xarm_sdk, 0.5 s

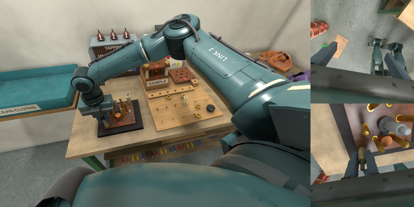R 472 -11 69, 0 0 -100, -29 -96 0, 17. L 332 365 313, 0 0 -100, 0 -100 0, 110. Base. Head -30 48. Camera 98 -39 513, 58 -34 -74, -50 -87 0
right.set_servo_cartesian([472.4, -11.5, 69.0, -179.9, 0.1, -16.6])
right.set_gripper_position(131)
left.set_servo_cartesian([332.0, 365.3, 312.7, 180.0, -0.1, 0.1])
left.set_gripper_position(850)
base.move(0.0, 0.0, 0.0)
head.move(-29.9, 47.6)

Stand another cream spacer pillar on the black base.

right.set_servo_cartesian([472.1, -11.5, 69.1, -180.0, 0.1, -16.6])
right.set_gripper_position(216)
base.move(-0.1, -0.1, 0.0)
